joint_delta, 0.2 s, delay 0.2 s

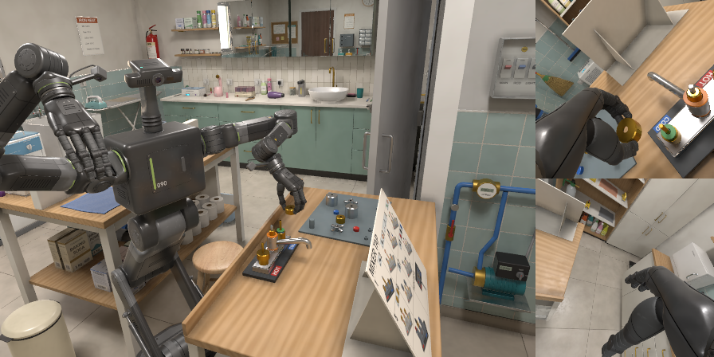R joints 139 65 -84 100 -82 105 -144, 368 -342 465, 0 0 -100, 100 0 0, 96, tips 15 -12 123, 21 106 124, 4 106 125, -13 107 122, -28 104 102. L joints 105 73 -106 141 51 -76 80, 378 261 137, 6 1 -100, -99 -11 -6, 33, tips 15 -21 124, 24 -70 125, 6 -69 126, -10 -43 56, -22 -42 51. Torso joints 328. Base. Camera 1116 -592 703, -65 66 -37, 72 69 -4

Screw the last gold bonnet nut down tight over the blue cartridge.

L458444501514467544490485t501482496i499508498m500509497r500500500l500500501
